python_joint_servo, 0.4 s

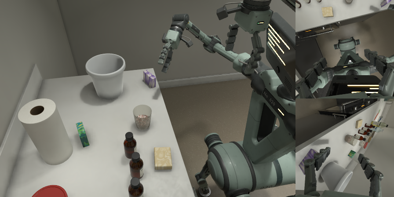R joints 38 78 -1 113 -63 78 -114, 496 -286 155, 47 66 -59, 29 51 81, 92. L joints 161 14 -105 76 -24 111 -115, 333 4 347, 0 0 -100, 0 -100 0, 116. Torso joints 282. Camera 692 518 710, -11 -73 -67, -99 16 -1
right.servo_j([0.669, 1.362, -0.017, 1.964, -1.104, 1.363, -1.982])
right.gripper.move(0.092)
left.servo_j([2.809, 0.250, -1.835, 1.326, -0.416, 1.936, -2.004])
left.gripper.move(0.116)
torso.move(0.282)

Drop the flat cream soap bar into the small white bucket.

right.servo_j([1.077, 1.136, -0.348, 1.991, -1.313, 1.484, -1.568])
left.servo_j([2.809, 0.251, -1.835, 1.324, -0.415, 1.939, -2.005])
torso.move(0.281)
